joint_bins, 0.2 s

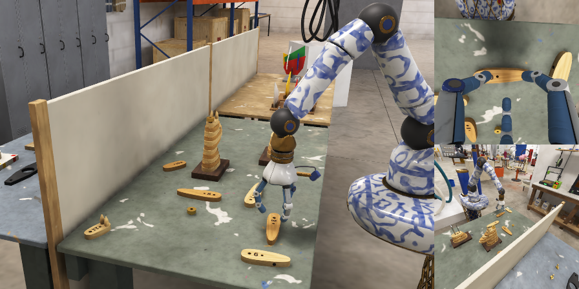R joints -26 28 2 117 -1 35 -34, 417 189 74, 0 1 -100, 46 89 0, 61, tips 0 -39 147, 33 19 147, -33 19 147. Torso joints 576. Base. Camera 310 1185 627, 26 -90 -35, -96 -28 3

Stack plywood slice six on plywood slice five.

128 135 127 128 128 121 129 110 128 128 128 128 128 128 128 128 128 128 128 128 128
